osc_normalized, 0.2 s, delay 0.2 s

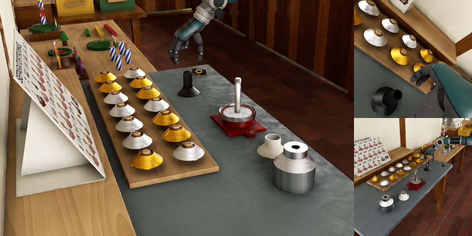R 521 -515 121, -1 -1 -100, 99 -15 0, 68, tips 15 5 125, 24 89 126, 6 89 125, -10 40 66, -21 39 60. Base. Camera 1193 886 615, -37 -83 -42, -91 42 -4

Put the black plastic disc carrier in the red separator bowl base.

[0.028, 0.048, -0.121, 0.000, 0.001, 0.037, 0.09, 0.000, 0.032, 0.000, 0.000, -0.041, 0.000, 0.000, -0.045, 0.000, 0.000, 0.000, 0.000, 0.000, 0.000, 0.000, 0.000, 0.000, 0.000]
